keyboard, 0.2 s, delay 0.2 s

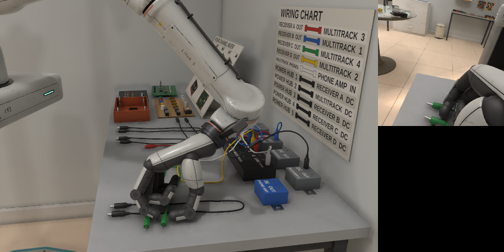R -51 421 598, -12 90 -42, -99 -12 4, 4, tips 24 48 155, 25 86 157, 9 62 105, -14 57 94, -30 56 84. Base. Camera 422, 0 34 94, 100 0 0

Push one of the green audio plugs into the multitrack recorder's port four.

> x4 thumb 0 4 0 index 1 -4 0
